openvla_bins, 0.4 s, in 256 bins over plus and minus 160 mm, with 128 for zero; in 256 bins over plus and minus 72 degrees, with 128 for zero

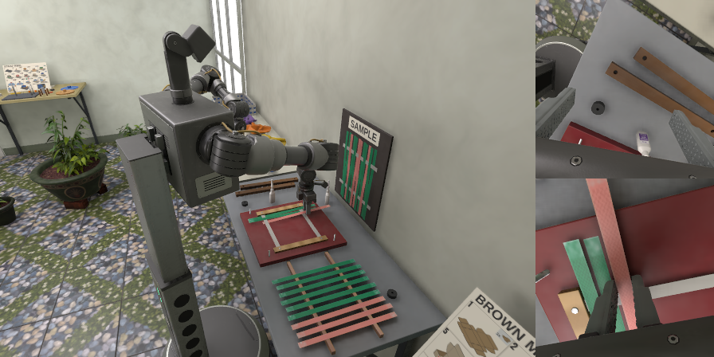R 184 149 1448, 8 85 52, 30 48 -83, 18. L -142 -70 1564, 3 86 51, 82 -31 48, 110. Base. Camera 908, -3 -86 -51

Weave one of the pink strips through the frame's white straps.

94 134 122 128 128 128 40 128 128 128 128 128 128 255 128 128 128
